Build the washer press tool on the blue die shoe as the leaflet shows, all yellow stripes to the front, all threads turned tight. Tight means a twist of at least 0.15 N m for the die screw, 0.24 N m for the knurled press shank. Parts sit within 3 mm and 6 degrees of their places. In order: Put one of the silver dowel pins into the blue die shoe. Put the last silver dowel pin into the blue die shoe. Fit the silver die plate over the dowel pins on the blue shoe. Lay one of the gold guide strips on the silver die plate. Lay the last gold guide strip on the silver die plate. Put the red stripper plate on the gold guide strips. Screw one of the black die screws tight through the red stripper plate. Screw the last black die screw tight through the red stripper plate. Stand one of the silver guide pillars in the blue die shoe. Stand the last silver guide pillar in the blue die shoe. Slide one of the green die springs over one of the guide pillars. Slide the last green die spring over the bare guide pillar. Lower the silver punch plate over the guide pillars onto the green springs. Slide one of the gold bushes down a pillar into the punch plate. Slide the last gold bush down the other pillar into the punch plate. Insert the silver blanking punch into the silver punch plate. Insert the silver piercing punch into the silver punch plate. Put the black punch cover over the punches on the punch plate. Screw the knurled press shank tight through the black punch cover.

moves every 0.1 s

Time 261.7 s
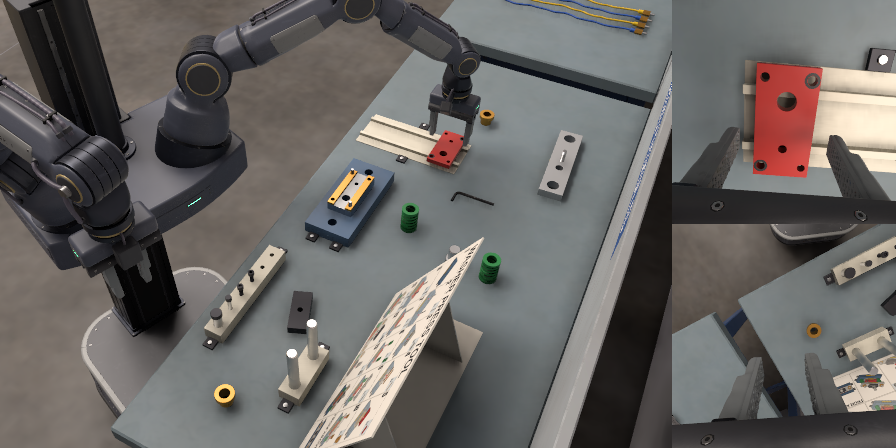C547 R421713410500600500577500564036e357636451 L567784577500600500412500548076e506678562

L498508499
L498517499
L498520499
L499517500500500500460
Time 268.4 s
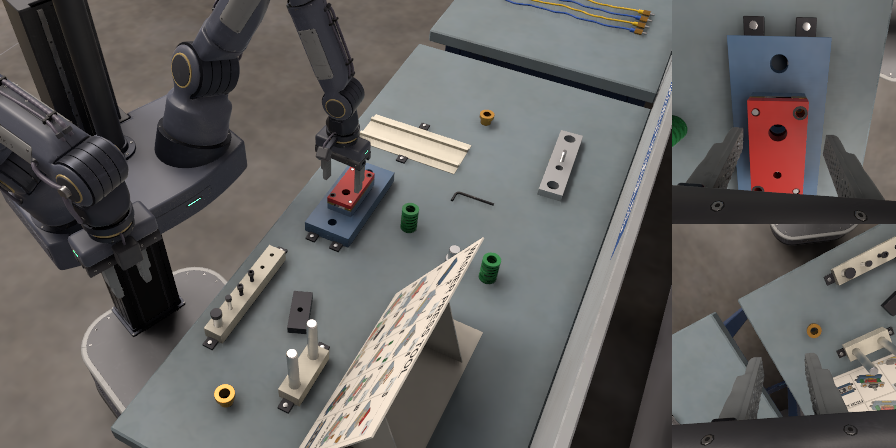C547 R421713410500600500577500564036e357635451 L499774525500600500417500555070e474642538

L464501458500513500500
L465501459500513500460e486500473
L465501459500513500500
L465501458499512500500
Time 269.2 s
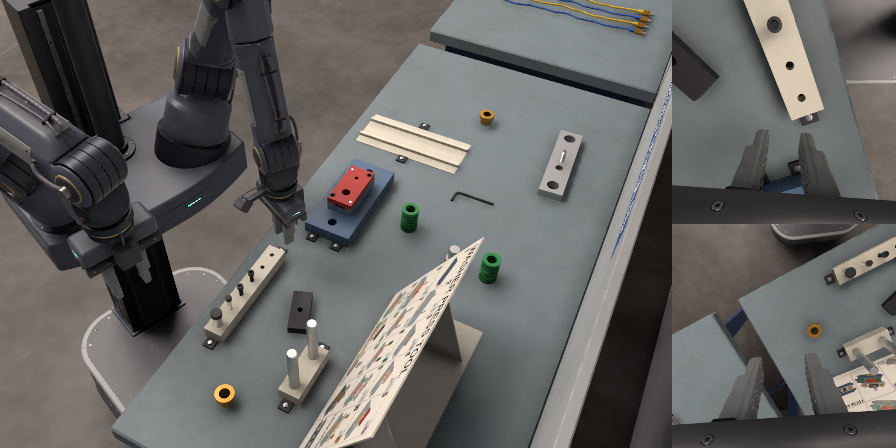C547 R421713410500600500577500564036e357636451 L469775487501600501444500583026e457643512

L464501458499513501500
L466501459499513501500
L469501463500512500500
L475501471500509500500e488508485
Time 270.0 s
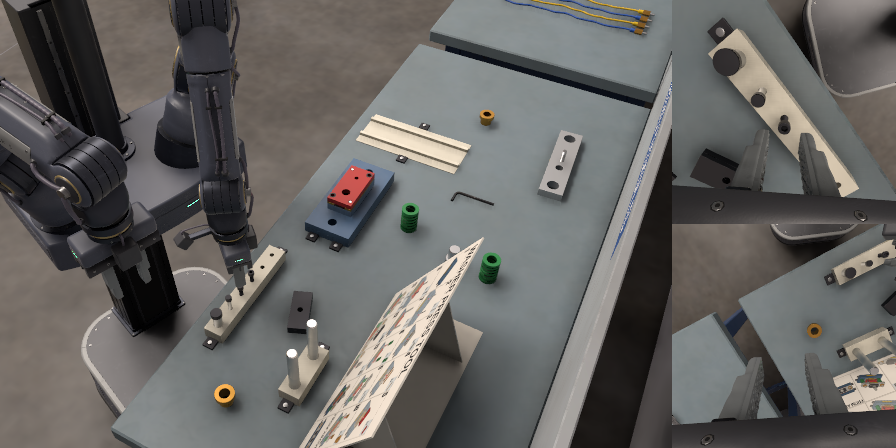C547 R420713410500600500577500564036e357636451 L449776463501600500466500594026e444648499

hold
hold
hold
L501499502
hold
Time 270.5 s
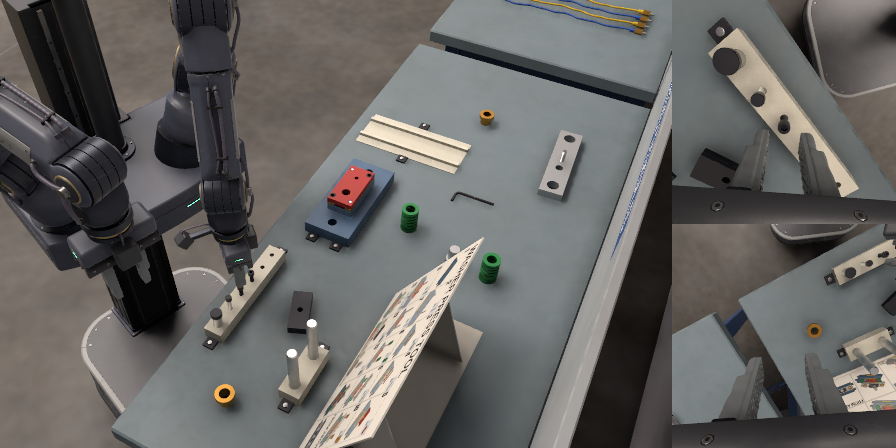C547 R420713410500600500577500564036e357636451 L449776464501600500466500594026e445648499

hold
hold
L500509500
L500518500
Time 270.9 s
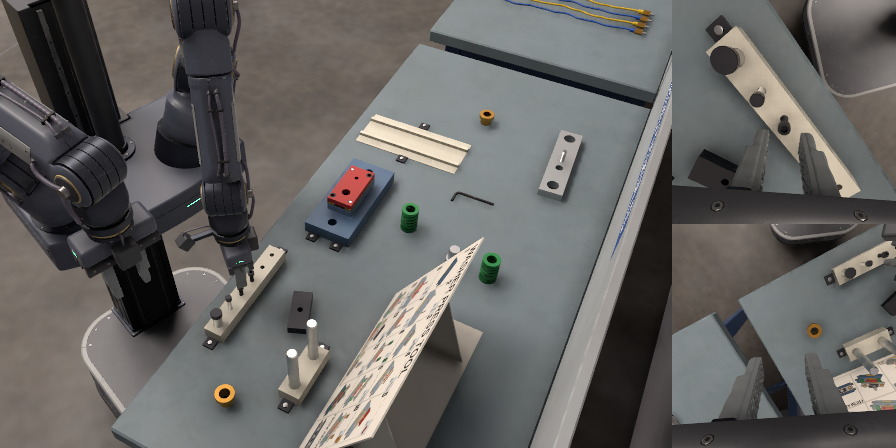C547 R420713410500600500577500564036e357636451 L449778464501600500466500594026e445649498

L499519500
L499514501500500500474
L500508502
L500503501
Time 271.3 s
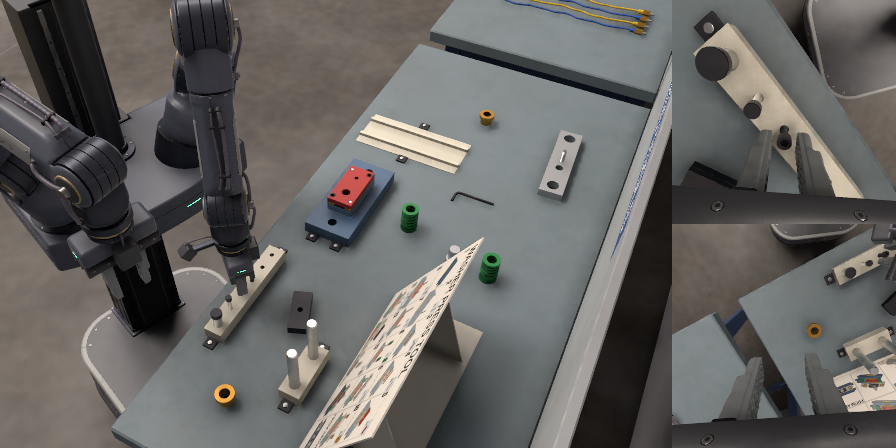C547 R420713410500600500577500564036e356636451 L449785464501600500466500594014e445653493

hold
hold
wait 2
L500494501
L500488501
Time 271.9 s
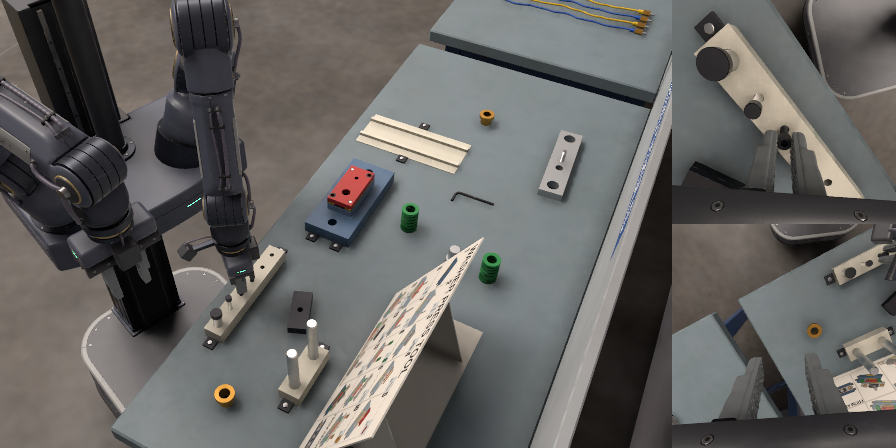C547 R420713410500600500577500564036e357636451 L449784464501600500466500594012e445653494

L500479501
L501472503500499500500
L506468509500493500500
L513469517500486500500
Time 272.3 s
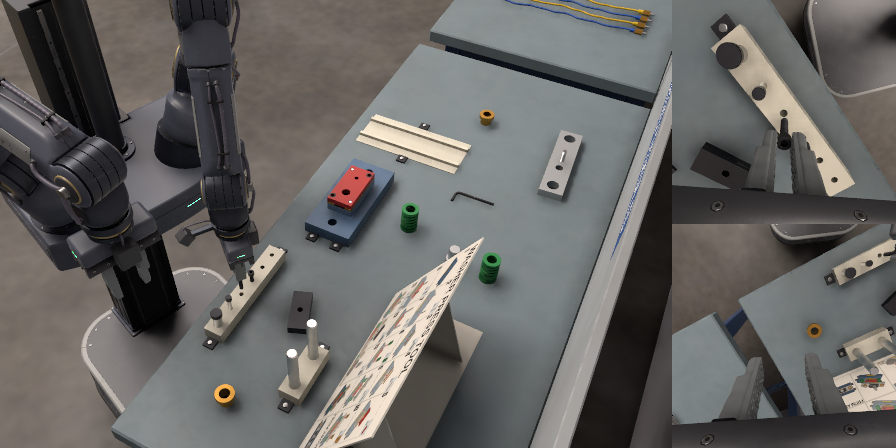C547 R420713410500600500577500564036e356636451 L450773465501600500462500593012e444645502

L523478528500476500500
L531489537500468500500
L535495542500463500500
L535497541500463500500
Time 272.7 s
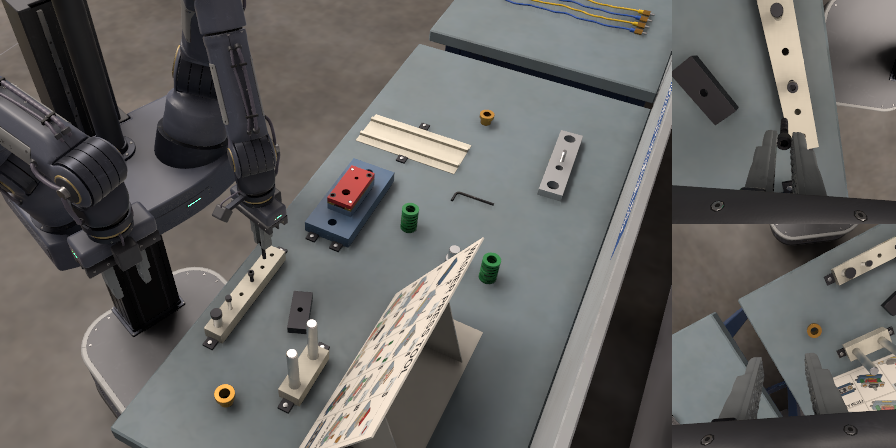C547 R421713410500600500577500564036e357636451 L463766479500600500425500566012e448639514

L535498542501463500500e514495518
L535498542501463500500
L536497543500462499500
L535497542500463499500
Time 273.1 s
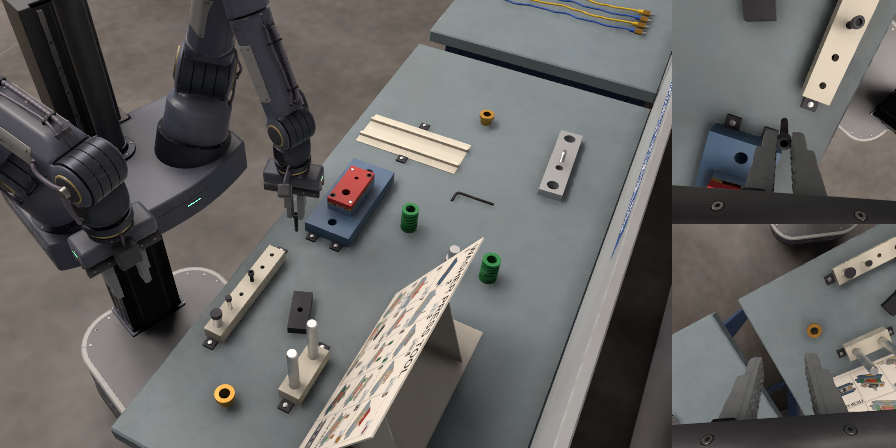C547 R421713410500600500577500564036e357636451 L479765497500600500401500515012e454637523

L535497542501462500500
L535498543501462500500
L535498542501463499500
L536498543501462499500
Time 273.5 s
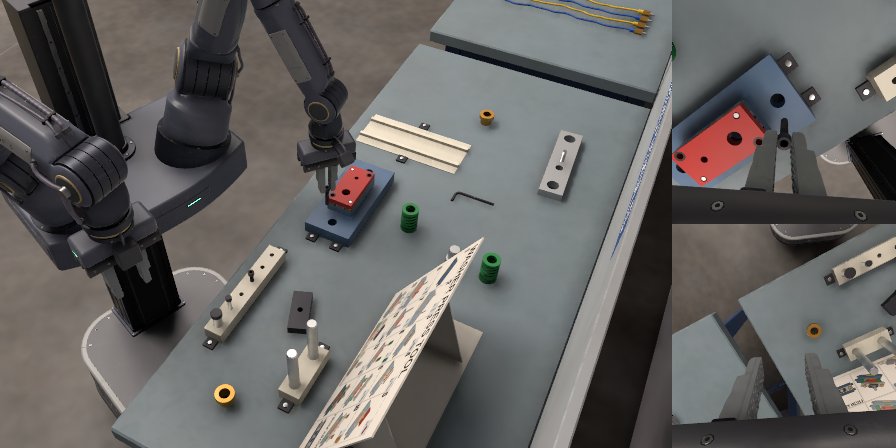C547 R421713410500600500577500564036e357636451 L495765516500600500409500458012e459637528

L535499541500463500500
L535499541500463500500e521507506
L532499539500466499500e520508504
L529499535501469499500e518509501
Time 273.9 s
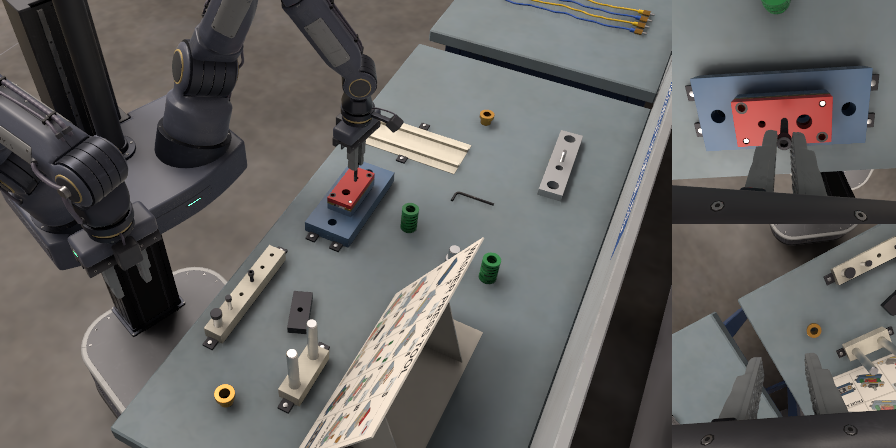C547 R421713410500600500577500564036e357635451 L510764534499600500445499416012e468640531

L521499526501477500500e514509499
L513499516500486500500
L505499507500494499500
hold
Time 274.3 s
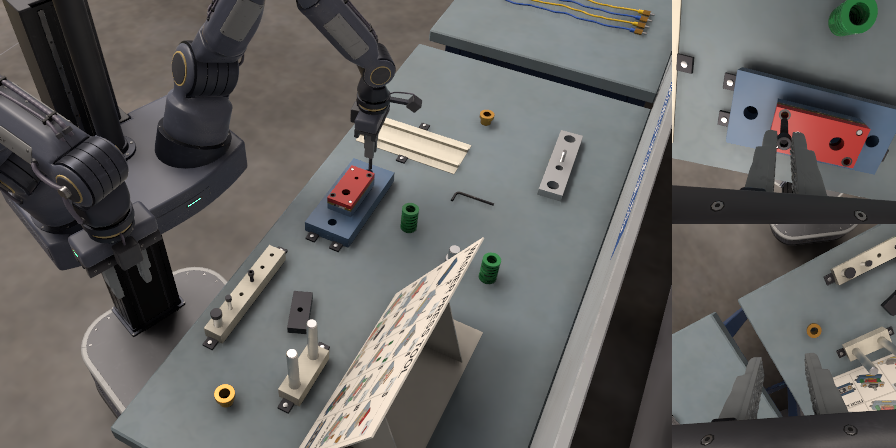C547 R421713410500600500577500564036e357636451 L517764541499600500467500405012e472642531

L499500500500500500500
hold
hold
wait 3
L498499500
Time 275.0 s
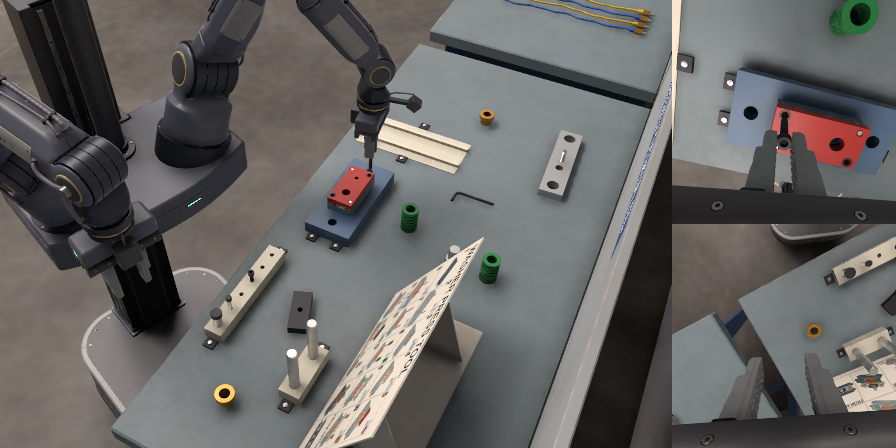C547 R421713410500600500577500564036e357636451 L517764541499600500467500405012e472642531

hold
hold
L499499500
hold
L499503500
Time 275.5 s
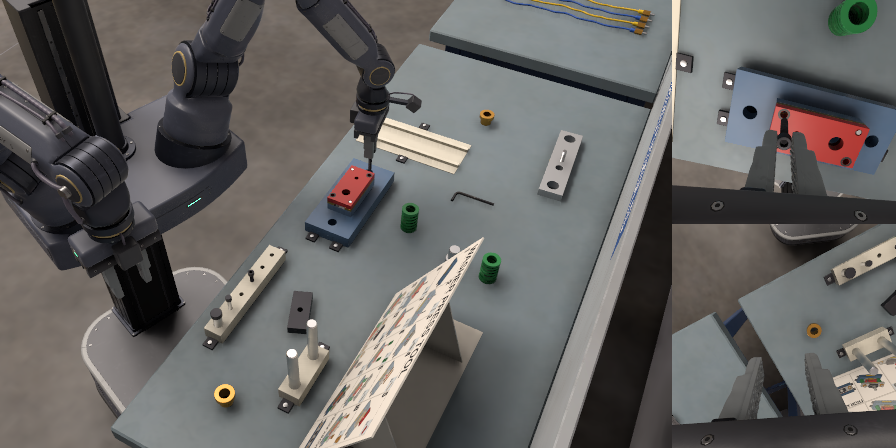C547 R421713410500600500577500564036e357636451 L517764541499600500467500405012e472642531

L499509500
L498511500
L499508501501500499500
L499506501
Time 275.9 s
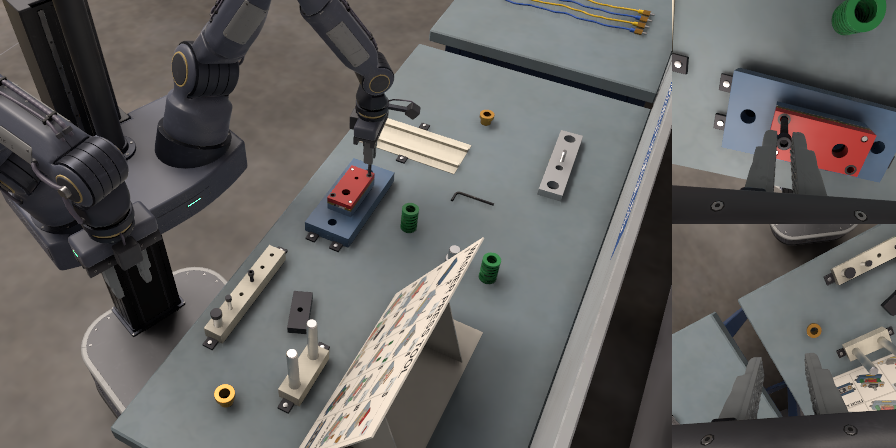C547 R421713410500600500577500564036e357636451 L517769541500600501467501405012e475644529

L499506500500500500500
L499508500
L499512501
L499514501
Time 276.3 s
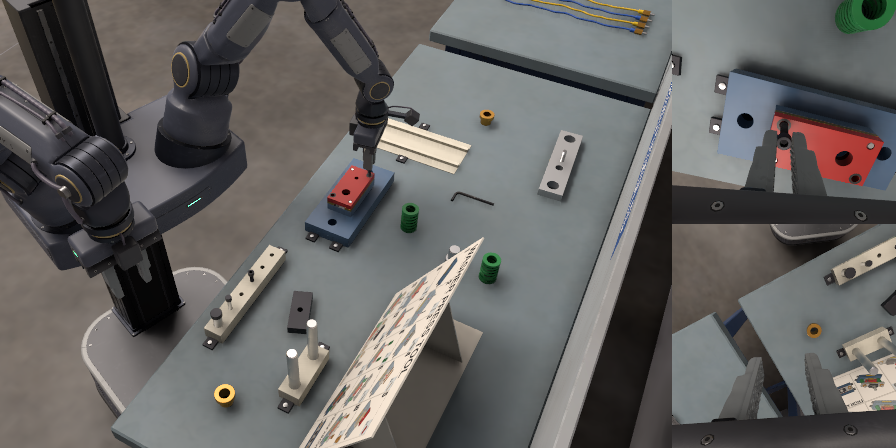C547 R421713410500600500577500564036e357636451 L517774541500600501467501405012e478647529

L499515500
L500513500
L500510500499500499500
L500505500
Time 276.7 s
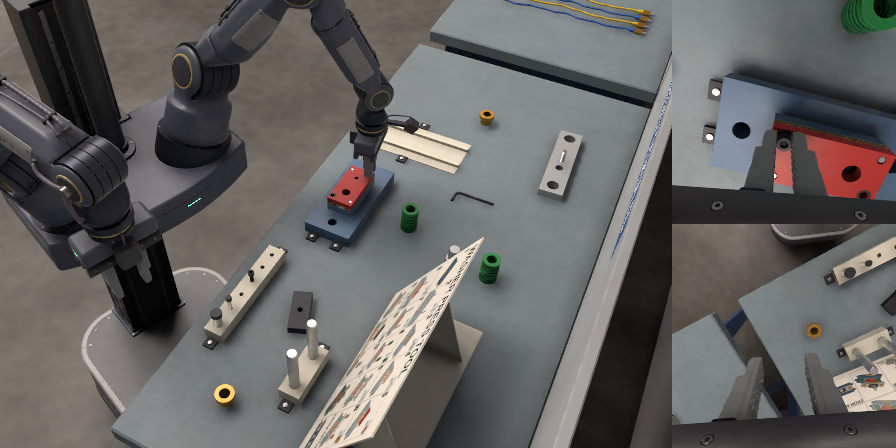C547 R421713410500600500577500564036e357636451 L517779541500600500468500405012e483650529

L499502500
hold
hold
hold
L499501500500523500500
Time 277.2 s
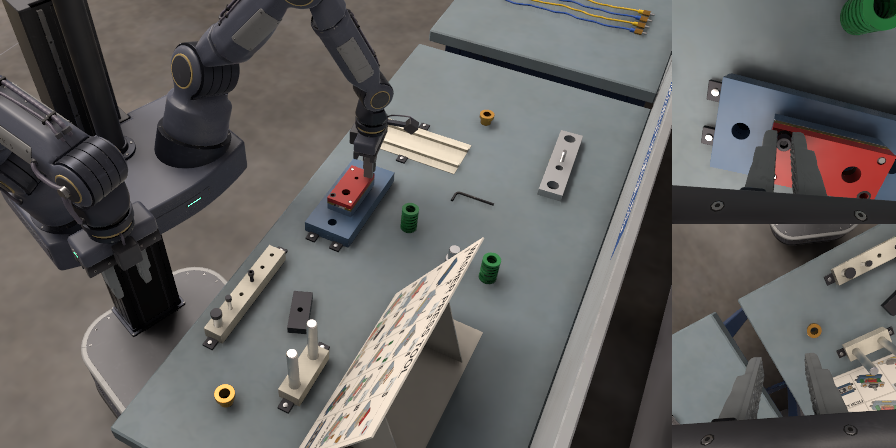C547 R421713410500600500577500564036e357636451 L517779541500600500463500407012e483651529

L499501500500547500500
L499501500500554500500
L499501500500556500500
L499501500500557501500
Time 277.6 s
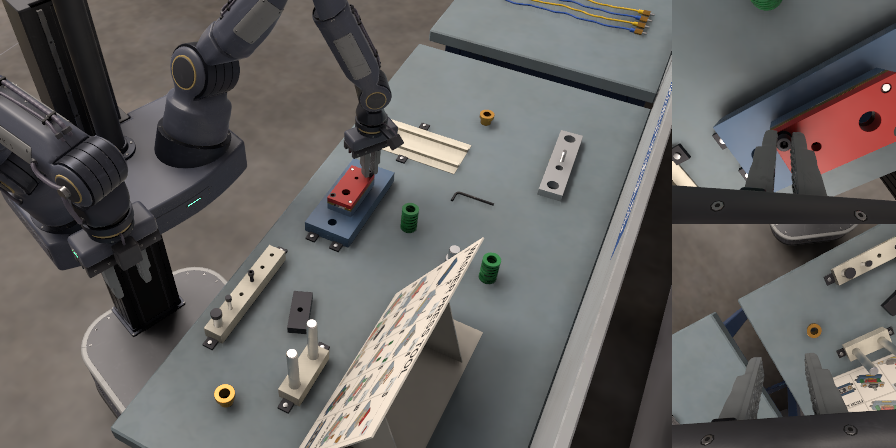C547 R421713410500600500577500564036e357636451 L517779541500600500407500463012e484649537

L499501500500556501500
L499501500500556500500
L499501500499556500500
L499501500500557500500
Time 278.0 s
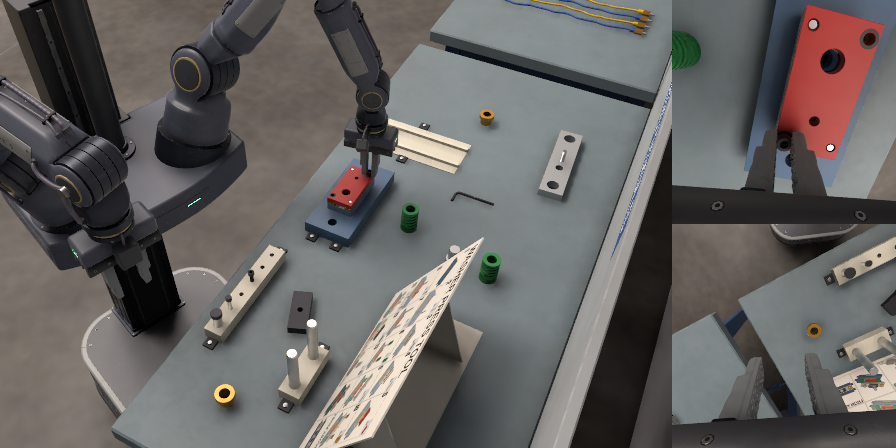C547 R421713410500600500577500564036e357636451 L517779541500600500410500544012e485649544

L499501500500555500500e503502520
L499501500500556500500
L499500500500556500500
L499500500500556500500
